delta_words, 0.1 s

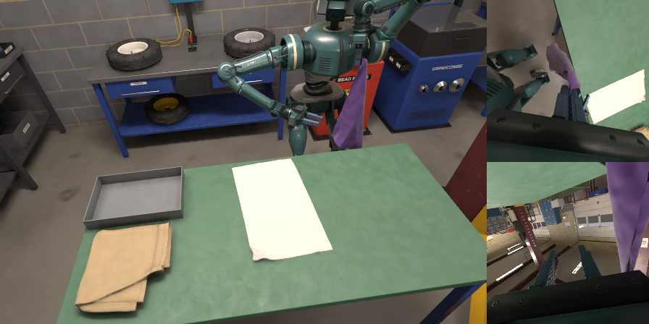R 304 829 1135, 86 -1 -51, 51 1 86, 37. L 463 602 1233, 3 98 -21, -40 -19 -90, 3. Base. Camera 1823, -3 69 73, 100 5 0

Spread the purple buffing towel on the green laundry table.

L right 0 tipaway 0 close 1 B500500500
